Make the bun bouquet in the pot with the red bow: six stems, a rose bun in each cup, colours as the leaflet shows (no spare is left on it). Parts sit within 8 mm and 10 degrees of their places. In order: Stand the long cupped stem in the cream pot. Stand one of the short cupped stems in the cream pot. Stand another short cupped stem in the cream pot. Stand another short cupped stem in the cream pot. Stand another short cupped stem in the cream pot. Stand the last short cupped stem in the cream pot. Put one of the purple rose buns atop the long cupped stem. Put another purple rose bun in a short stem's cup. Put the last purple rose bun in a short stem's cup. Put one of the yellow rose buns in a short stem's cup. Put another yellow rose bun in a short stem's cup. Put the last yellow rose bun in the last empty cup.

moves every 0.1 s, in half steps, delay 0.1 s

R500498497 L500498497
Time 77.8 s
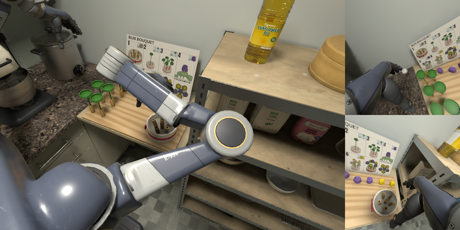C546 R488605374496599516580494560096t515488623i521606624m504606625r487607622l472604602e532572306 L401580432511599506475508404096t515512623i521394624m504394625r487393622l472396602e331581386

R511498482500496500500
R530496458500490500500
R547492435500486500500e539538416
R558490421500482500500e538542388
R564492415500480500500e528528357
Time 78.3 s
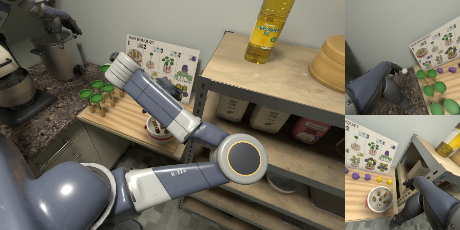C546 R497603362494599516574494567096t515488623i521606624m504606625r487607622l472604602e539579288 L401580432511599506475508404096t515512623i521394624m504394625r487393622l472396602e331581386

R564492415500478500500e511526345
R562492431500480500500e498540372
R556492455500486500500e495552420
R539496477500492500500e493532458
R516498494e497508484
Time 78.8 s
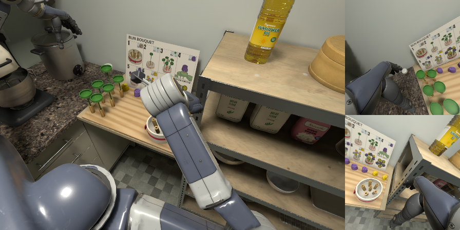C546 R512602346492598515562493578096t515488623i521606624m504606625r487607622l472604602e539589259 L401579432511599506475508404096t515512623i521394624m504394625r487393622l472396602e331581386

Re501504502
hold
R497500497500500500500
hold
hold
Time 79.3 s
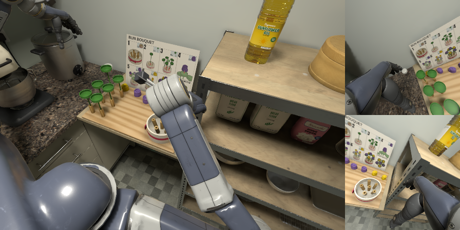C546 R513602346492599515562493578096t515488623i521606624m504606625r487607622l472604602e539589259 L401579432511599506475508404096t515512623i521394624m504394625r487393622l472396602e331581386

hold
hold
hold
R497498497
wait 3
Le509510508
Le524526519
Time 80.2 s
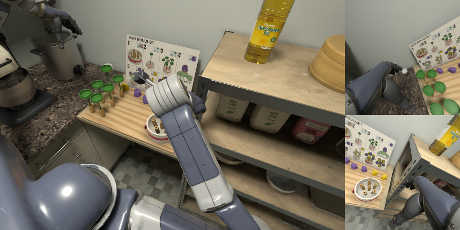C546 R513601346492599515562493578096t515488623i521606624m504606625r487607622l472604602e539589259 L401579432511599506475508404096t515512623i521394624m504394625r487393622l472396602e332582386

Le535538525
Le531532521
hold
hold
hold
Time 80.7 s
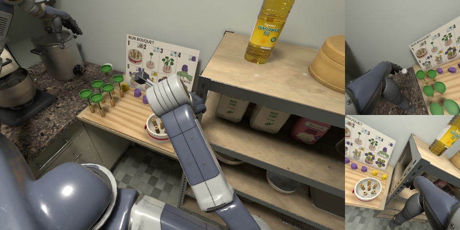C546 R513602346492599515562493578096t515488623i521606624m504606625r487607622l472604602e539589259 L401579432511599506475508404096t515512623i521394624m504394625r487393622l472396602e337588390

B501498498
B504491488
B509479472
B514466456
R518504493 B517455444
